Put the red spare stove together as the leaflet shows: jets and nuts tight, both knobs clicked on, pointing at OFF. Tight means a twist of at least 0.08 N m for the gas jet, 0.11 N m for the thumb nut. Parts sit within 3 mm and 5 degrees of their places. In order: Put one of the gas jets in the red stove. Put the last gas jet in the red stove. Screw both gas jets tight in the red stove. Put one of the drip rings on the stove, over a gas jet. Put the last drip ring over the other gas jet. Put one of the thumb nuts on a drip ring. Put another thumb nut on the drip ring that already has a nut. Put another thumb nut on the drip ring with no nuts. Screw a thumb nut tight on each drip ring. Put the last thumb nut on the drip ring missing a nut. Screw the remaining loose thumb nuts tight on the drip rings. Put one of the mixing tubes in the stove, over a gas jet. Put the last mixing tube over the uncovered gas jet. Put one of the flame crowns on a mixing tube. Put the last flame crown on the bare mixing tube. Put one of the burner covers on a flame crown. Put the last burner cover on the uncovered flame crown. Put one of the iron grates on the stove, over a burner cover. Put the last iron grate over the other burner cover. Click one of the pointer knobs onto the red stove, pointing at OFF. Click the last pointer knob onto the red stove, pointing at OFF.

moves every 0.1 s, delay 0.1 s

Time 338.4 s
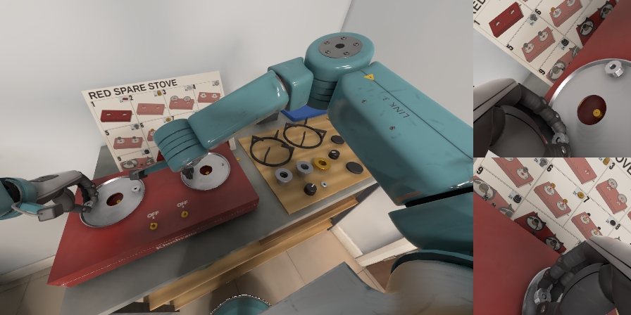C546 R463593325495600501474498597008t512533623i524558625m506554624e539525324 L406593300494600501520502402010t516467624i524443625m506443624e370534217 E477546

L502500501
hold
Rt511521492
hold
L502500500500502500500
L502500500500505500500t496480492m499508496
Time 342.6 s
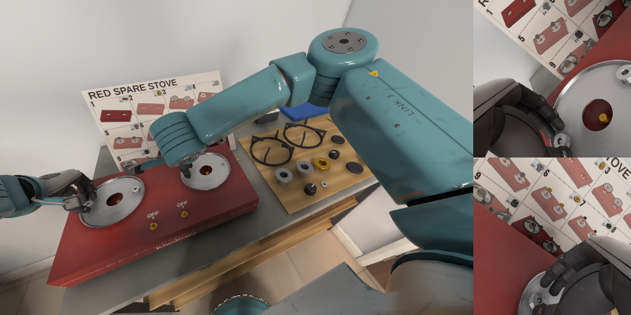C546 R463590325495600501474498597021t514529625i523565625m506565625e539524324 L406592300490599499538503408021t515471624i524436625m506435625e371534223 E477546

L500501500501500498500t500496500i500505500m500505500
L500503500501500496500t500496500
L500503500501500496500t500501500i500505500m500505500
Lt500501500i500501500m500501500
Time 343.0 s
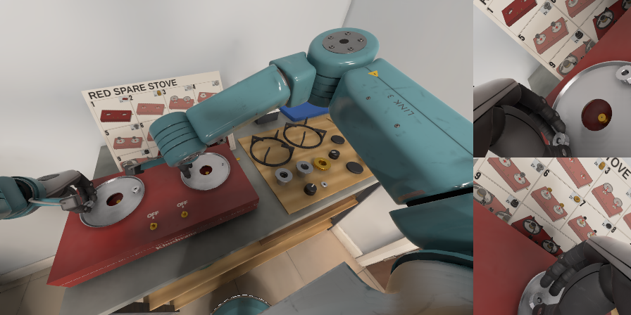C546 R463590325495600501474498597021t514529625i523565625m506565625e539524324 L406592300493600500538503408015t515469624i524440626m506439625e371534222 E477546

Lt501492498i499503499m500503499
Lt502482495i499507498m500506497
L500500500500503500500t503476491i498510496m499510495
L500500501500506500500t503478492
L500500501500508500500t503478492i498510496m499511495
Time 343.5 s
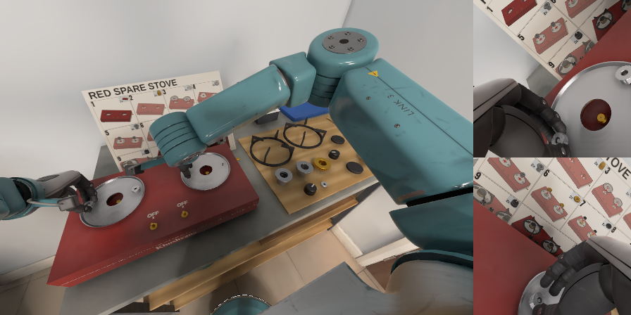C546 R463590325495600501474498597021t514529625i523565625m506565625e539524324 L406593300494600501537503407011t515467624i524442625m506441625e371535221 E477546

L500500501500508500500
L500500501500508500500
L500500501500508500500
L500500501499509500500
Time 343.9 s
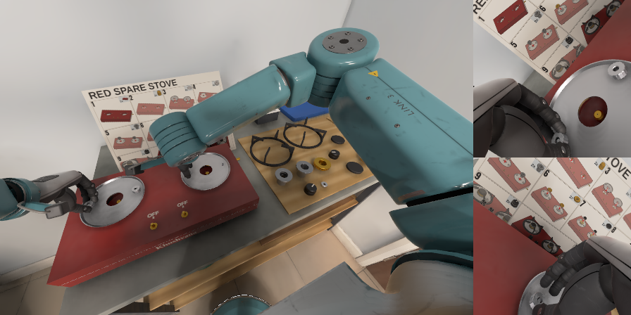C546 R463590325495600501474498597021t514529625i523565625m506565625e539524324 L406593300494600501526502403010t516467624i523442625m506442624e370535218 E477546

L500500501499509499500
L501500501500508499500t500478491m500509496
L501500500500508500500
hold
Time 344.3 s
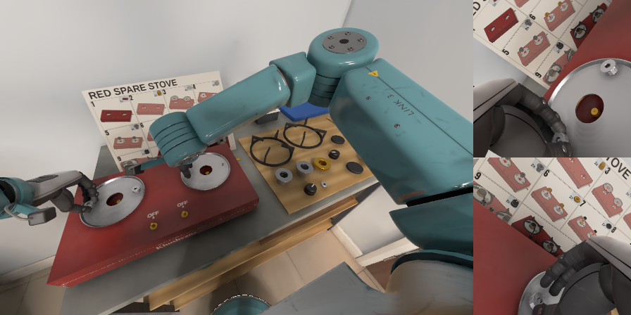C546 R463590325495600501474498597021t514529625i523565625m506565625e540524324 L406593300495600501514501401010t518467624i523442625m505442624e370536216 E477546

L501500501500502500500t498478492
hold
hold
L501500501500504500500
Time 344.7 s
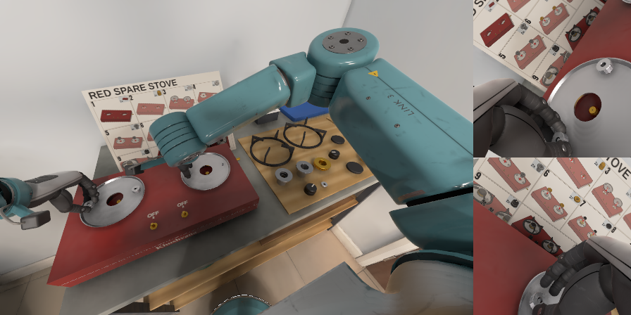C546 R463590325495600501474498597021t514529625i523565625m506565625e540524324 L406593300495600501509501400009t518466624i523442625m505442624e370536215 E477546

L501500501500507500500
L501500501500507500500t497478491
L501500501500507499500
L501500501500508499500t496479491
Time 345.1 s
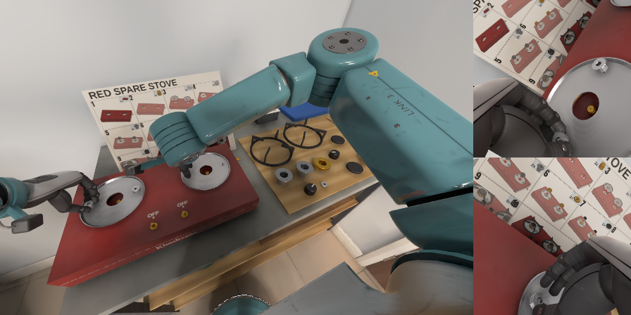C546 R463590325495600501474498597021t514529625i523565625m506565625e539524324 L406593300495600501502501400009t518466624i523442625m505443624e369536214 E477546

L501500501500508500500
L501499501499508500500t494479492m501508497
L501499501499507500500
L502500501500505500500
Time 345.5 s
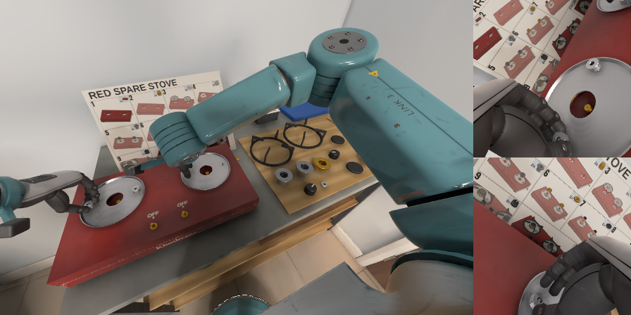C546 R463590325495600501474498597021t514529625i523565625m506565625e539524324 L406593300495600501491500400010t519466624i523442625m506442625e369536212 E477546

hold
L500500500
hold
Lt494478491i499508497m499510495
Lt497489497i500504499m499505498
L499499500t501500500i499500500m500501500
L499498500t500501500i499499500m501499500
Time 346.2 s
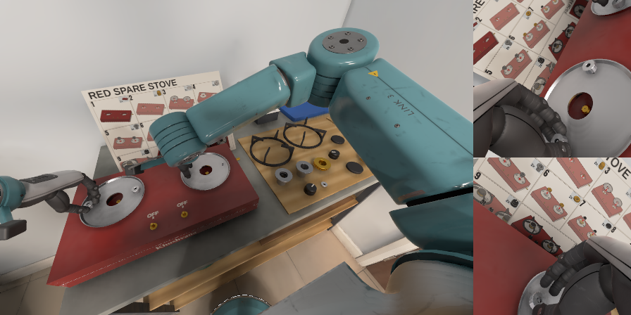C546 R463590325495600501474498597021t514529625i523565625m506565625e539524324 L406593300496600501488500401010t517467624i524443625m506441626e369536212 E477546

L499498500t500502500i499498500m501499500
L499498500t499502500i500498500m500498500
L500497500t499502500i500498500m500498500
Lt499503499i500497499m500497499
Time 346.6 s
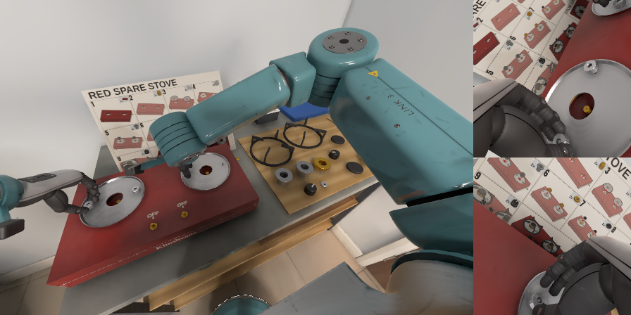C546 R463590325495600501474498597021t514529625i523565625m506565625e539524324 L406592300495600501488500401015t518470624i523440625m507439626e369536212 E477546

Lt499502500i500497500m500497500
Lt499500500
Li501498501m500499500
Lt499499500
Lt499500500i501499500
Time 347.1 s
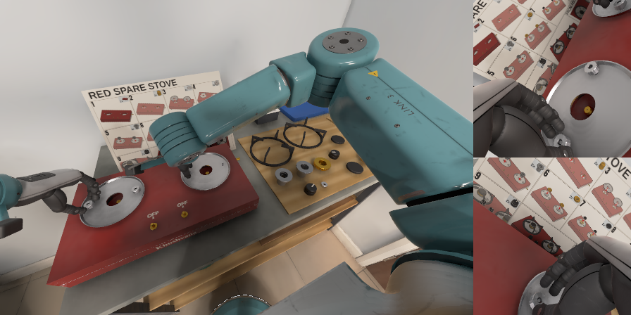C546 R463590325495600501474498597021t514529625i523565625m506565625e539524324 L406592300495600501488500401020t516471624i524436625m507435626e369536212 E477546

R500501499499500502500 L499500500499500502500t499500500i500499500
R500503499498496504500e509501502 L499500500498497504500
R501505500500478504500 L500499500499479504500
R501505500502463503500 L501497500502459503500
R501504500502471502500 L501499500505449503500
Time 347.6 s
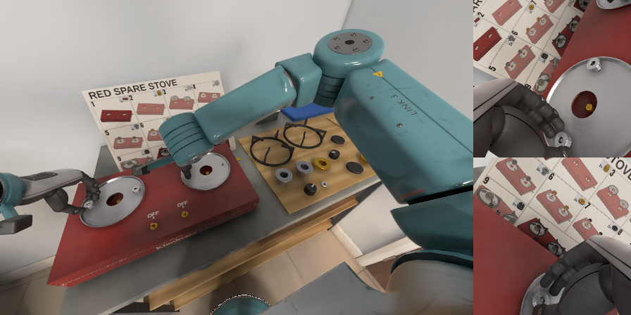C546 R463591325491600499463497593021t514529625i523565625m506565625e544525325 L406592300492600498500498400021t516471624i524436625m507435626e370535215 E477546

R500501500501487501500 L500503501505450503500m499500500
Re503498500 L499503501504468502500
R500500500 L500501500502487501500
hold
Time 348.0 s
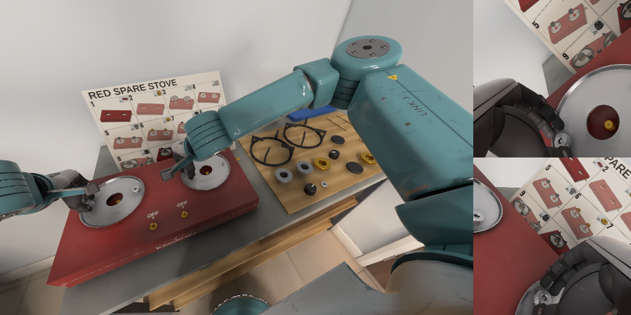C546 R463592324490599498440495579021t514529625i523565625m506565625e551526326 L405592300489599499558505419021t516471624i524436625m506435626e373535229 E477546

hold
L500501500
hold
Rt501503500i500497500m500497500 L500501500t500498500i500503500m500503500
R500502501501500498500t501506500i500495500m500495500 L500502501501500498500t500496500i500505500m500505500
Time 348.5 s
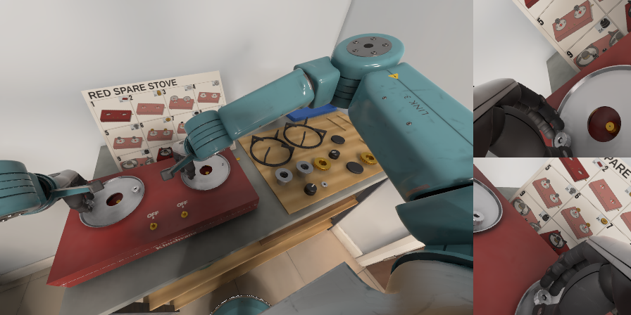C546 R463592324490599498440495580021t514529625i523565625m506565625e551526326 L406592300489599499560506420021t516471624i524436625m506435626e373535230 E477546

R500503502502500496500i500495500m500495500 L500503501501500496500t500496500i500505500m500505500
R499502501t500500499i500494500m500495500 L499503501501500496500t500501500i500505500m500506500
Ri500500499m500495500 Li500505500m500501500
Rt500500499m500495500 Lt500499500i500501500m500501500
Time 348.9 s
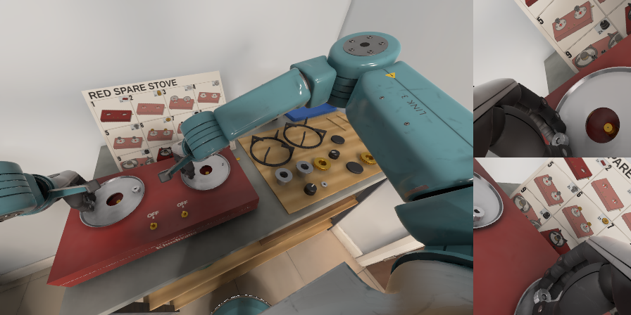C546 R463592325493600500440496580014t515531625i524560626m506559625e550525326 L406593300494600500560504420014t515470624i524441626m506441626e372536228 E477546

R500501500500501500500t500502500i500497500m500500499 L500501500500501500500t501486496i499504498m500505497
R500500500500504500500t501513497i499491498m500496497 L500501499500503500500t502476492i498508496m500510495
R500500500500506499500t502521493i498487496m499492495 L500501500500506500500t503470488i497513495m499514493
R500500500500508499500t502521493m499491496 L500500500500508500500i498513495
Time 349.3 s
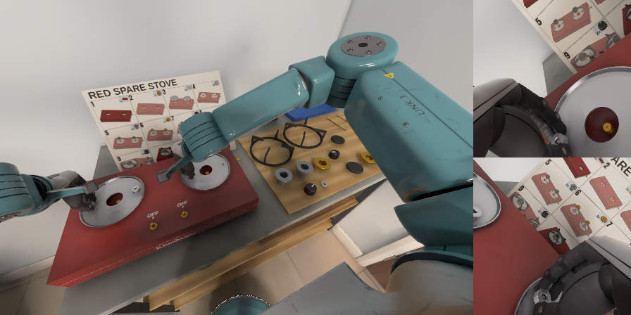C546 R463593325493600500442496582011t515532624i524559626m506557625e549525326 L406593300494600500558504419011t516467624i524443625m506441625e372536227 E477546

R500500500500508500500t503521493i498488496 L500500500500508500500m499514493
R500500500499508500500 L499500500500508500500
R500500500499508500500t504522492 L499500500500509500500t500474489i497510496m500515493
R499500500500508500500t504523491i497486494m500493496e491497498 L499500500499509500500
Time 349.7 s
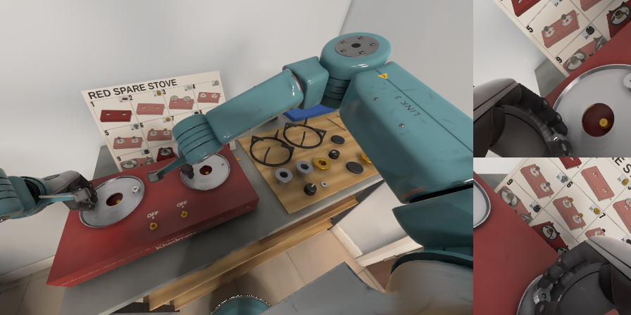C546 R463593325494600500452497588009t514533624i525559626m505555624e546526325 L406593300494600501548504412007t518465623i524445624m505441625e371537224 E477546

R499500500500508500500 L499500500499508500500
R499500500500508500500t506525490i496484494m500491496 L499500500500508500500
R499500500500508500500t507527488i495484493m500491495 L499500500500508500500t497475489
R499500500500505499500 L499500500500505500500
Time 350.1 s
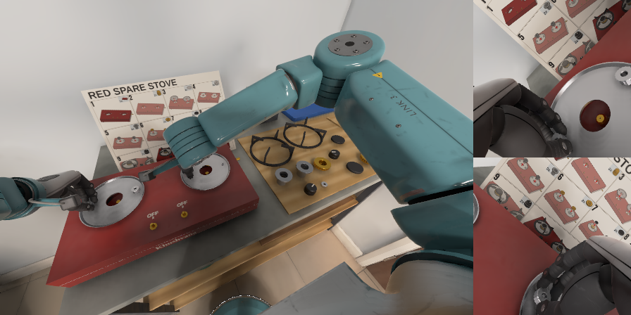C546 R463593325494600501463497593007t512534624i526558626m506555624e543525325 L406593300494600501537503407007t520465623i523444625m504442625e370537221 E477546

Ri495483493
hold
Lt495475489
Rt509526489
R499500501500502500500 L499500501500502500500
R499500501499505500500 L499500501500505500500t494476489m501514492
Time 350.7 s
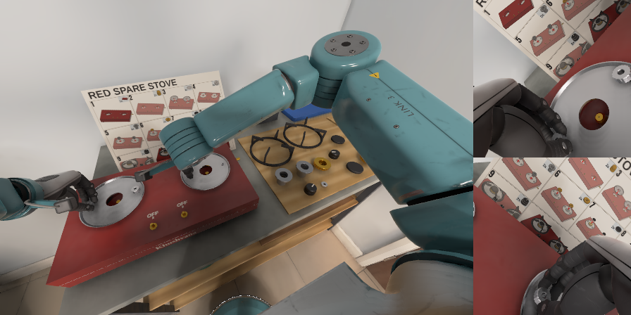C546 R463593325495600501466497594007t512535623i524559626m506555624e541525324 L406593300494600501535503406007t519465623i523444625m504442625e370537220 E477546

R499499500499507500500 L499500500499507500500
R499500500500507500500 L499500500499507500500
R499500500500507500500 L499500500500507500500t492475489m500514493
R499500500500508500500t511526489i497482492m499491496 L500500500500508500500
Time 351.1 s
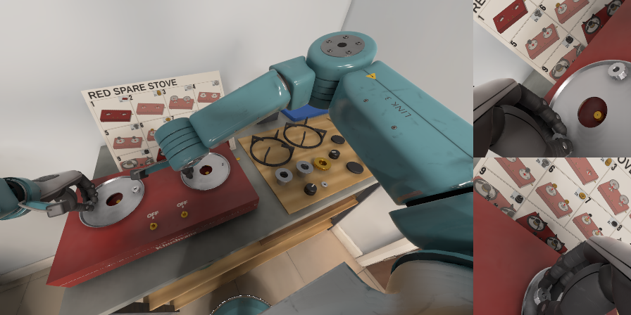C546 R463593325495600501473498596007t511535623i523559626m506555624e539525324 L406593300494600500527502404007t520465623i523444625m506442625e370537218 E477546

R499500501499508500500 L500500500500508500500
R499500501499508500500 L500500500500508499500t490475489m499513493
R499500500500506500500t513527489 L500500500500506499500e500496496
hold
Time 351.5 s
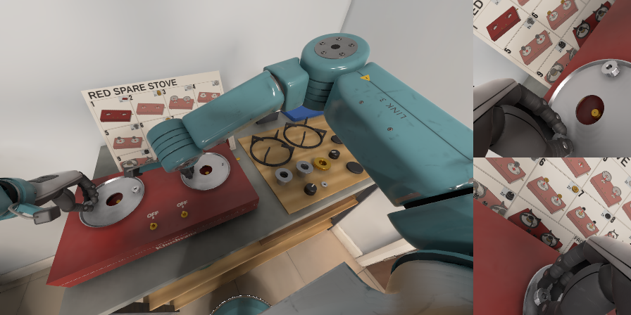C546 R463593325495600500483499599007t511535623i525558625m506554624e537526324 L406593300495600501517502401007t521465623i523444625m506442625e369538216 E477546

Lt489476489m500514493
Rt514527488i495482492
hold
R499500501500501500500 L499500500500502500500t487475489i498510496
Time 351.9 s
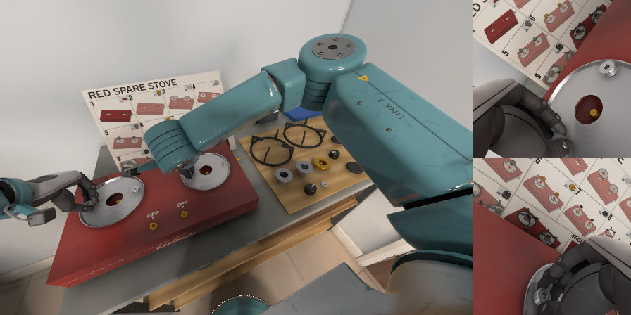C546 R463593325495600501486498599007t511535623i524558625m506554624e536526323 L406593300495600501515502401007t521465623i523444625m505442625e369536215 E477546

R500500501500504500500 L499500500499504500500
R500500500499507500500t515527488e495497498 L499500500499506500500
R500500500499508500500 L499500500500508500500
R499500500500508499500 L499500500500508500500
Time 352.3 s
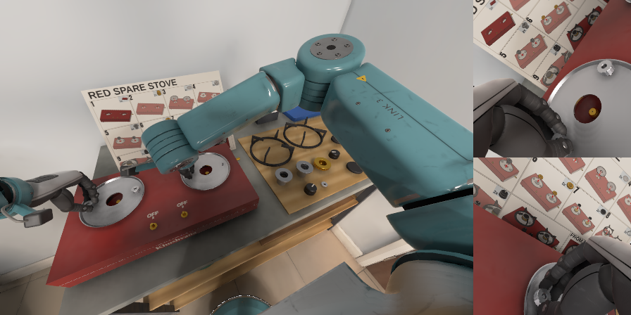C546 R463593325495600501490499599007t511534623i522559625m506554624e535525323 L406593300495600501511501401007t520465624i523444625m505442625e369536215 E477546

R499500500500508499500 L499500500499508500500
R497499500500507500500t514527488i499479491m500499500 L499500501499508500500
R497499500499507501500m500504503 L500500500500508500500
R496499500499507501500i497480491m500498498 L499500500500508500500
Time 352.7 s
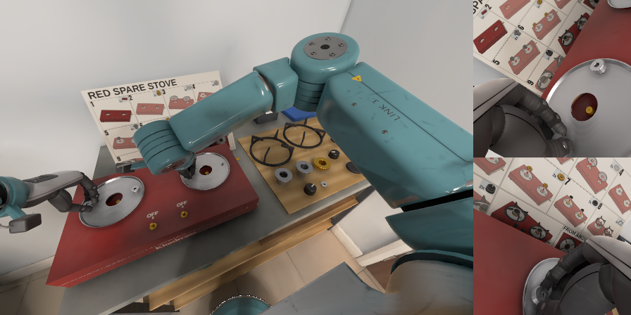C546 R464593325496600501501499600003t513535623i523559626m505547621e532525322 L406593300495600500500500400007t521465624i523444625m505442625e369537214 E477546

Ri494479491m500496497
hold
hold
hold
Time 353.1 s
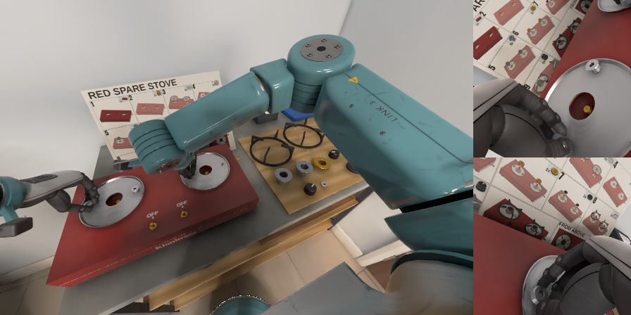C546 R464593325496600500507500600002t514535623i527559626m506546620e531526322 L406593300495600501494500400007t521465624i523444625m505442625e369537213 E477546

R494499500500503501500i491479490 L500500500500504499500
R494499499500505501500 L500500500500507499500
R494499499500506501500t513526488i490479490 L500500500500509500500
R496499501500507500500t515526488i488479489 L500500500499508500500
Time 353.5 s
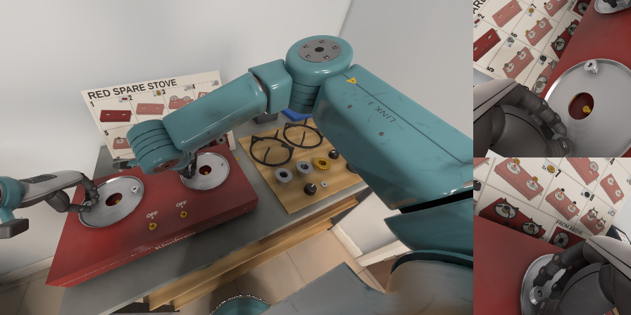C546 R464593325496600501511500599000t513536623i531556625m506546620e530526322 L406593300496600501490501401007t521465624i523444625m505442625e369537212 E477546

R497499501500507500500 L498500500499508500500i499507497m500516492
R497500500500507500500 L495500501500507500500t490478489i501499500m500518490
R496500500499507500500 L495500501500507500500t490481491i500502499m500517491
R497499500499507500500 L496500501500507500500
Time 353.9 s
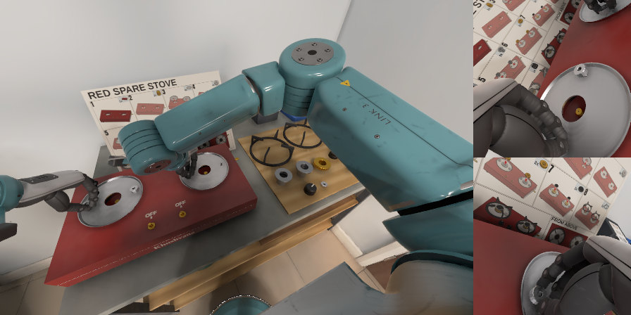C546 R464593325496600501521500598001t513536623i526558625m506546620e527527321 L407593300496600501478500402001t517461623i522452622m507440626e369537212 E477546

Rt515524489 Lt505479491i498507498m495514494
R497500499500502501500 L494500501500501501500
R495500499t500518492i497489496m500497499 Lt507482492m498512495
Rt498514494 Lt506483492i499507497m500513494
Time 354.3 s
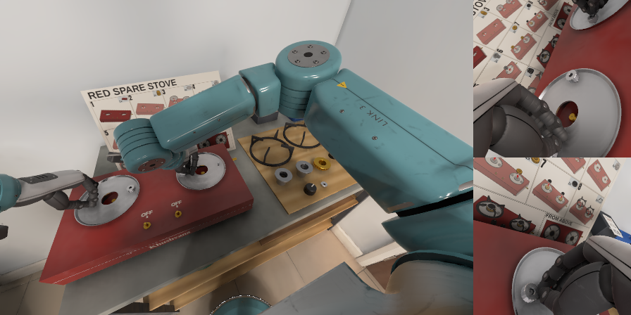C546 R464593325496600501528500596000t520548619i524552623m506545619e526527320 L407593300496600501472500404000t512454620i522452622m505446624e369537212 E477546

Rt496489506i500505502m501508506 Lt503505504i502498503m501497502
R498500499500501500500t497491506m500506506 Lt503504504m499497501
R498500498500503500500 Lt502502503
R498501498499505499500t498493502i499498499m500503502 Lt502496498i499503498m499506498
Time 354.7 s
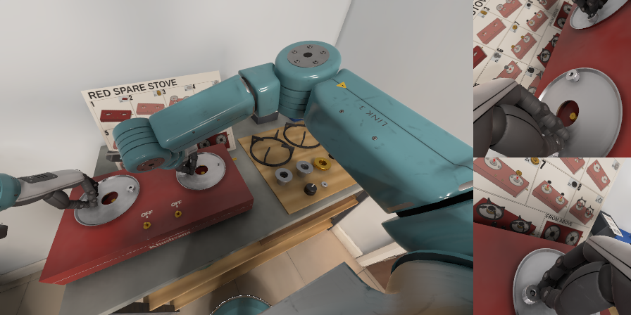C546 R464592325496600501529500596000t518549621i524556625m506547622e526527320 L406592300496600501472500404000t513457623i524450626m507444626e369537212 E477546

R499502499499506500500t499505498i498491498m500498499 Lt503488494i498507496m499510496
R499502499499506500500t501515493i497485495m499493496 Lt503491495i498505497
R499501499500504500500t502519490i497484494m499491495 Lt503489496i498506498m499509496
R499500499500502500500 Lt503488495i497508497m498510495
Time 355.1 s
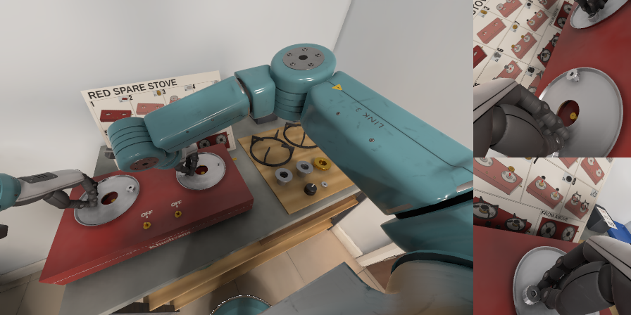C546 R463593325496600500537501593000t517550621i524556626m505545622e524528319 L406593300496600501472500404000t514454622i524451625m507445625e369537212 E477546

Rt501512494i497488495m500496498 Lt504485493i497509496m498512494
Rt502514492i496487494m500496498 Lt504483492i497511495m499513494
R500500500 L499500499500500500500
Rt502515492i496486494
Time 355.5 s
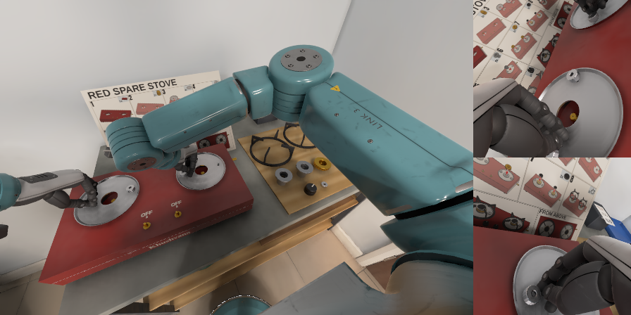C546 R463593325496600501539501592000t516554620i524554625m505541620e524529319 L406593300496600501472500404000t513453621i523451625m506445625e369537212 E477546

hold
Lt504483492
hold
R499499499t503509494i498489496m500499499 Lt503486493i497507496m497511494
R499498499t501495500i500498499m501508502 L500499500t502500498i499498499m498502497
Rt500478504i501508501m501520505 L500498500t502515502i501487502m499493500
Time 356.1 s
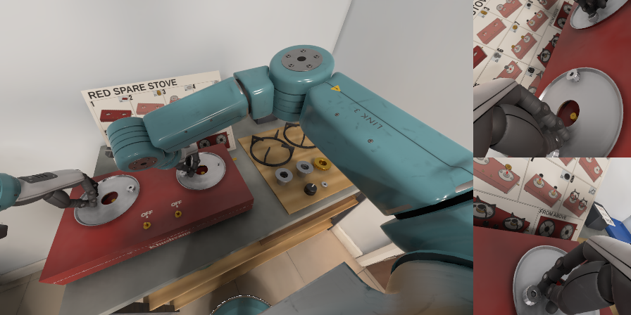C546 R464593325496600500539501592000t515556619i524553625m505540620e524529319 L406593300496600501472500404000t514452622i524452624m508445626e369537212 E477546

R499498499t499472505i502513501m500522505 L499498499t501520503i502485502m500489501
R500497500m500518505 L499498499t501517503i502487501m499490501
R500498500t498481504i499506501m501511503 L500498500i499493500
R500499500t500492502i498502500 Lm499499500
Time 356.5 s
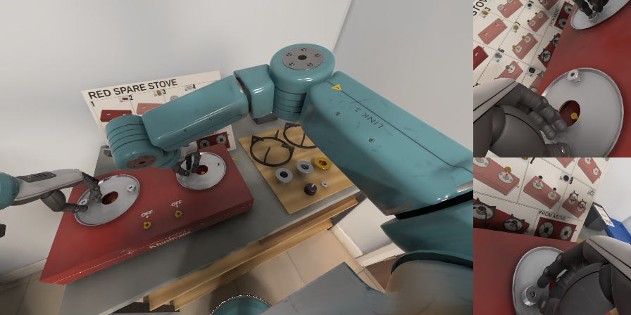C546 R463592325496600500539501592013t514535622i527564626m505560624e524528320 L406592300496600501472500404018t515469624i526438626m507436626e369537212 E477546

Rt500498501i498500500m501503501 L500499500
Lt500499501i499500500m501501500
Rt501501500
Rt501501500i499499499 Lt500499500
R500499500t501500500i499501499m500502500 L500499500
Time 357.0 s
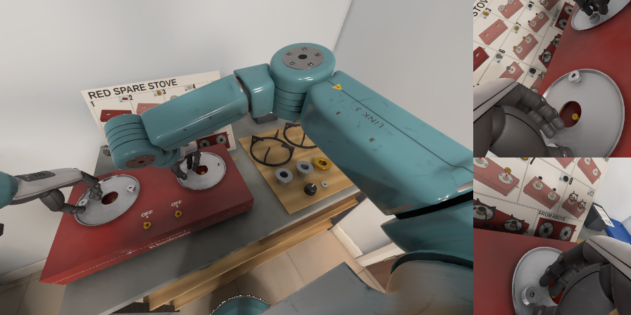C546 R463591325496600500539501592022t514528624i524565626m506565625e524528319 L406591300496600501472500404022t515471625i524435626m507435626e369537212 E477546

R500494500 L500494500t500501500
R502488500500499500500 L501489500500498500500
R510486500500491500500 L504487502500490500500
R520487501500482500500 L508487504500481500500
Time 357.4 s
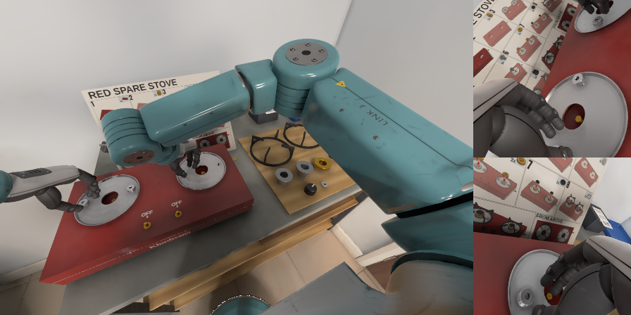C546 R464588325496600500537501593024t515528624i523566625m506567625e525527319 L406588300496600501475500403022t515472625i523435626m507435626e369536212 E477546

R531490502500473500500 L512490507500473499500
R538494502500466500500e563491512 L514493508500467499500
R543497501500461499500e576493508 L515496508500461499500
R546499500500458499500e585500501 L516497509500458499500
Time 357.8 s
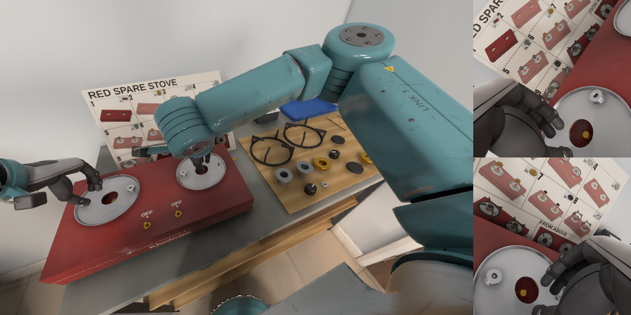C546 R478585325496600499496500600024t515528624i523566625m506567625e544522324 L411585303497600499516499401022t515472625i523435626m507435626e370533219 E477546

R547500500500457499500 L517498509501457499500e521486553
R547501501500457499500 L517499509501457500500
R546503501500459499500 L516500509500458500500
R545504501499460499500 L516501508500460499500e533492548
